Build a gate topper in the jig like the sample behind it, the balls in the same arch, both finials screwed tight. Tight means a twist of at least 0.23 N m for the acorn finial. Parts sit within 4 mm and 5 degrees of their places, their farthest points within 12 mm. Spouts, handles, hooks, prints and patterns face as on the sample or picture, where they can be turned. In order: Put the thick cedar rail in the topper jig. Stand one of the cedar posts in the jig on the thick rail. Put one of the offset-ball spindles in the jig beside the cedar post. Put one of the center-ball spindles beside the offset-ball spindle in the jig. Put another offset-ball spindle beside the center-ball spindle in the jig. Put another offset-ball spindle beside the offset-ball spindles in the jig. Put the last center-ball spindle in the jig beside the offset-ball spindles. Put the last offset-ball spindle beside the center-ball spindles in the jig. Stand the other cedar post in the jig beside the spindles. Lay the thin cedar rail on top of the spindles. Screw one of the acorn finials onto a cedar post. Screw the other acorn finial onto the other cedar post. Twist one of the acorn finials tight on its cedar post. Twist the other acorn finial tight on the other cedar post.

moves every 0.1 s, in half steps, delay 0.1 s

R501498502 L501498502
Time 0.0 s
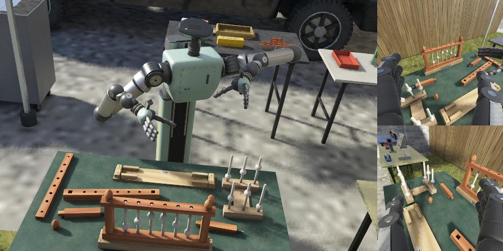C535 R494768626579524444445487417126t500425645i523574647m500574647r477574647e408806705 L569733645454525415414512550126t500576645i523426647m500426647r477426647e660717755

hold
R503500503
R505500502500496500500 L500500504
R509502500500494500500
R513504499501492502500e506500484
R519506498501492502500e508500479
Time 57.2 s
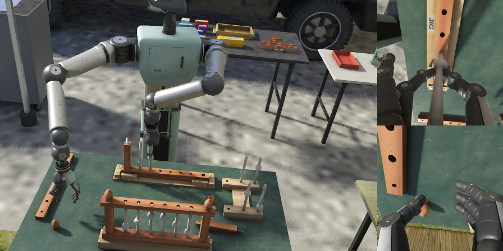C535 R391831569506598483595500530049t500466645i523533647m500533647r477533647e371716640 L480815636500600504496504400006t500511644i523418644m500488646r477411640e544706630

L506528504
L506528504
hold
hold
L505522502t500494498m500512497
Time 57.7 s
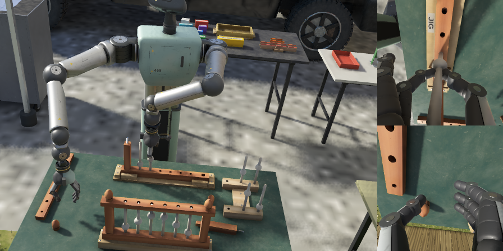C535 R391831569506598483595500530049t500466645i523533647m500533647r477533647e372716639 L480816636500600504496504400006t500510643i523418644m500486645r477411640e544707630

L506516504t500501500m500501500
L506510504m500500501
L506504504500500500500t500501500
L503494503t500501500m500501500
L504486505m500500499
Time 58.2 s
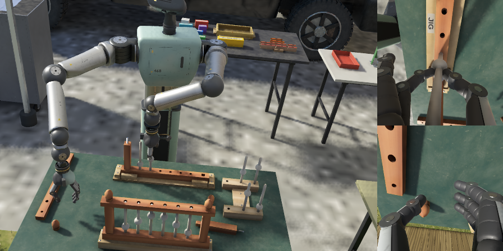C535 R391832569506598483595500530049t500466645i523533647m500533647r477533647e371716640 L480816636500600504496504400010t500512643i523418644m500484646r477411640e544707630

L503470503t500506500i500499499m500496499r500499499
L503450501t500514501i500489493m500490500r500493495e501462502
L502424499t500517501i500484490m500487501r500494496
L505406498m500489501r500489491
L520408491i500490492m500494501
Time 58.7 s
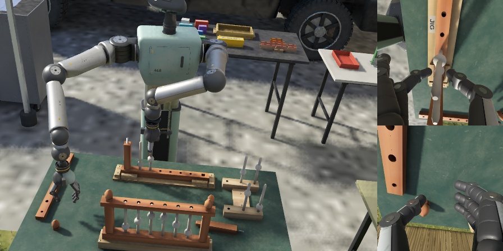C535 R391831569506598483595500530049t500466645i523533647m500533647r477533647e371715640 L480803635500600504496504400033t500525645i523406637m500474646r477406637e547696630

L540426482i500494494m500499500r500493494
L568458470i500495496r500495496
L592488460
L602502458500500500500
L605502456497500499500
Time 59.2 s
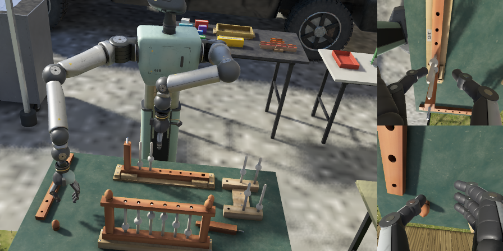C535 R391831569506598483595500530049t500466645i523533647m500533647r477533647e371715640 L497790627500600504496504400042t500531645i523397629m500471646r477397629e566688633

L602502458e573490522
L601502456e568490525
L601500456i500499499
L603500457
L603502457
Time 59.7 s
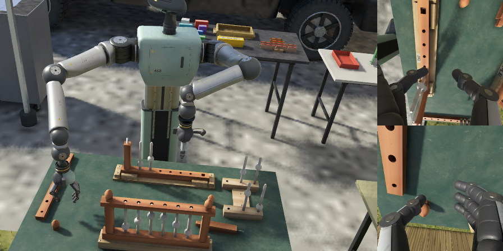C535 R391831569506598483595500530049t500466645i523533647m500533647r477533647e371716640 L524791615500600503496503400042t500531645i523398630m500471646r477397629e587686640

L603502455497500499500
L601502456
L602502458e536498523
L602502458e529496520
L603500455
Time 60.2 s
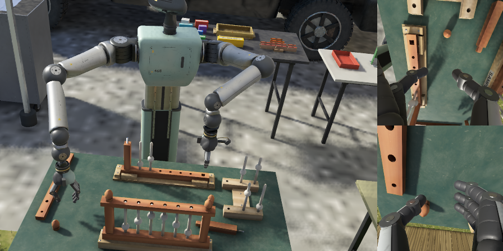C535 R391831569506598483595500530049t500466645i523533647m500533647r477533647e371716640 L551792602500600503496503400042t500531645i523399630m500471646r477397629e599686647

L603502455498500501500
L603502457
L603502457497500499500
L601502456e509526500
L602502458e502528495
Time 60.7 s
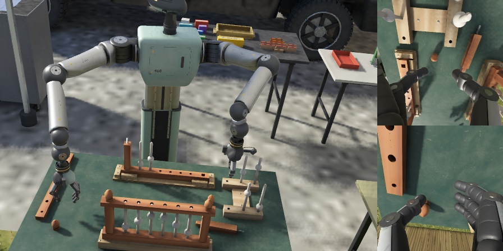C535 R391831569506598483595500530049t500466645i523533647m500533647r477533647e371716640 L578793589500600502496502400042t500531645i523399630m500471646r477397629e605689650

L596508460
L562536473497500499500e487540481
L528568490e490558482
L511586500
L503588503
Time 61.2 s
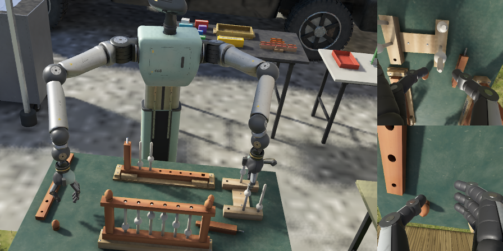C535 R391831569506598483595500530049t500466645i523533647m500533647r477533647e371716640 L595803581500600501496502400042t500531645i523399630m500471646r477397629e603700647

L500580504
L499566503
L499548503
L500530504
L499514503
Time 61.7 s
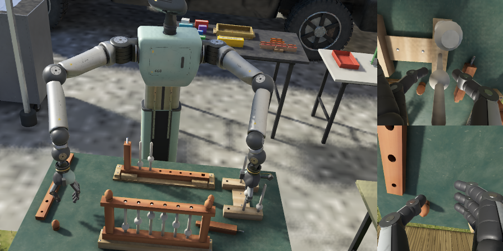C535 R391831569506598483595500530049t500466645i523533647m500533647r477533647e371716640 L595821581500600501496501400042t500531645i523399630m500471646r477397629e600710645

hold
hold
L502500504
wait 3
L502500504
hold
L502500504
hold
hold
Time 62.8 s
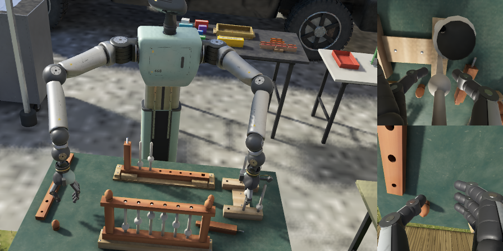C535 R391831569506598483595500530049t500466645i523533647m500533647r477533647e371716640 L595822581500600501496501400042t500531645i523399630m500471646r477397629e600711645

L502502504t500497500m500502500
Lt500495500m500504500
hold
L501502502t500495500m500504500
Lt500496500m500504500
Lt500496500
Lt500496500m500504500
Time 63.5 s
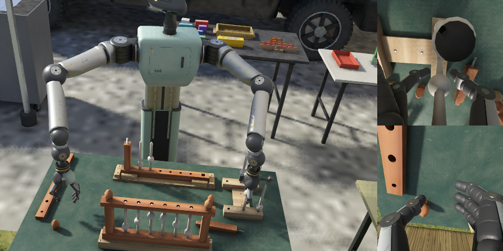C535 R391831569506598483595500530049t500466645i523533647m500533647r477533647e371716640 L595822581500600501496501400030t500524645i523399630m500477646r477397629e600711645

Lt500496500
Lt500496500m500504500
Lt500496500
Lt500496500m500504500
Lt500496500
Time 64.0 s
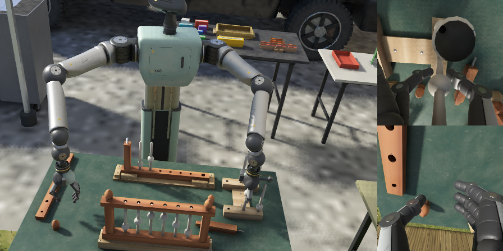C535 R391831569506598483595500530049t500466645i523533647m500533647r477533647e371716640 L595822581500600501496501400019t500519645i523399630m500482646r477397629e600711645

Lt500496500m500504500
Lt500496500
Lt500496500m500504500
Lt500496500
Lt500499500m500501500
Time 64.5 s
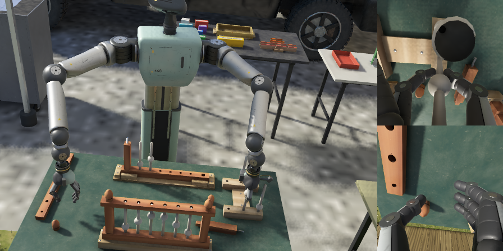C535 R391831569506598483595500530049t500466645i523533647m500533647r477533647e371716640 L595822581500600501496501400010t500514645i523399630m500486646r477397629e600711645

L502500504t500495498i500501500m500508497r500501501
L502484504t500490495i500503503m500516493r500505504
L500464504t500486493i500506505m500521490r500508506
L497440503i500506505
L491430508t500486494i500507505m500520491r500506505
L462444523r500507504
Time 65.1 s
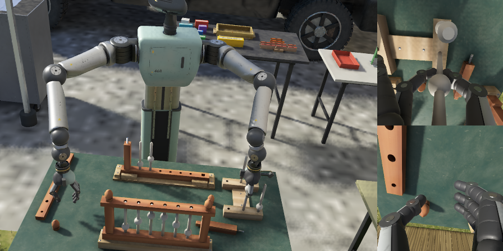C535 R391831569506598483595500530049t500466645i523533647m500533647r477533647e371716640 L594812581501600501496501400007t500513644i523407637m500488646r477405636e603704647

L432468539i500504503r500507504
L416484548r500507504
L412488549r500507504
L409490551e490492493
L409492551r500507504
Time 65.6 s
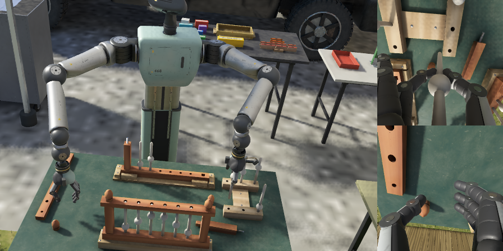C535 R391831569506598483595500530049t500466645i523533647m500533647r477533647e371716640 L573807593501600501496501400007t500512644i523411640m500488646r477416642e606700650

L408490549
L411492550
L411490550
L409492551
L409490551e459498472
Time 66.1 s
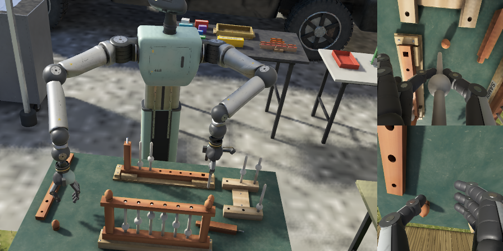C535 R391831569506598483595500530049t500466645i523533647m500533647r477533647e371716640 L548804606501600500496500400007t500512644i523411640m500488646r477421645e601700646

L411490550e457496471
L409490551
L409492551
L412490549
L411490550
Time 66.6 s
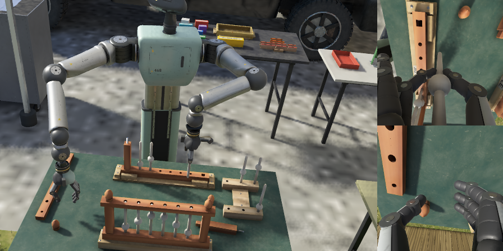C535 R391832569506598483595500530049t500466645i523533647m500533647r477533647e371715640 L523802620501600500496500400007t500512644i523411640m500488646r477421645e587700638

L409490551e424498470
L411490550e412476473
L412490549e412476478
L418490547
L439492535
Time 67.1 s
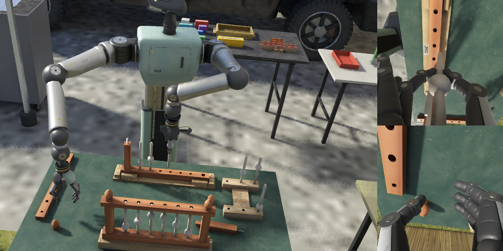C535 R391832569506598483595500530049t500466645i523533647m500533647r477533647e371716640 L499800632501600500496500400007t500512644i523411640m500488646r477421645e565697631

L458494525
L482496514
hold
hold
L501500502
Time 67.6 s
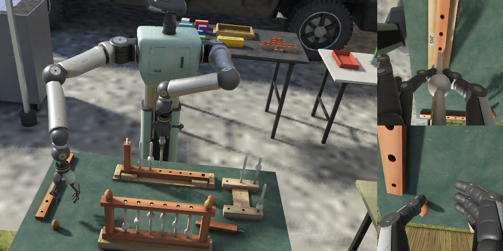C535 R391831569506598483595500530049t500466645i523533647m500533647r477533647e371716640 L494799636501600500496500400007t500512644i523411640m500488646r477421645e560697631

L501502502
L501518502
L501536502
L501548502
L503548501
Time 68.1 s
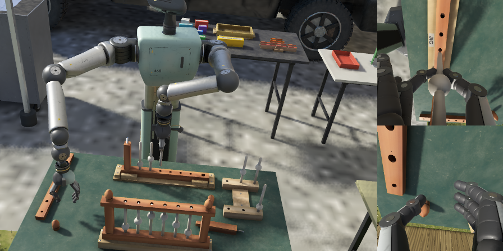C535 R391831569506598483595500530049t500466645i523533647m500533647r477533647e371716640 L493806635501600500496500400007t500512644i523411640m500488646r477421645e559702630

L503538503
L501524502
L501516502
L502512504
L502508504
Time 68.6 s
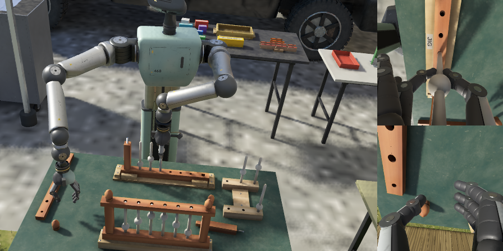C535 R391831569506598483595500530049t500466645i523533647m500533647r477533647e371716640 L493813635501600500496500400007t500512644i523411640m500488646r477421645e558707630

hold
hold
L503514501
L503526501
L503536503
L503540503
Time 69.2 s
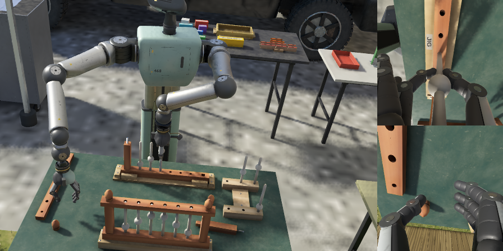C535 R391831569506598483595500530049t500466645i523533647m500533647r477533647e371716640 L493816635501600500496500400007t500512644i523411640m500487646r477421645e557709630

L502540504
L502534504
L504528505
hold
hold
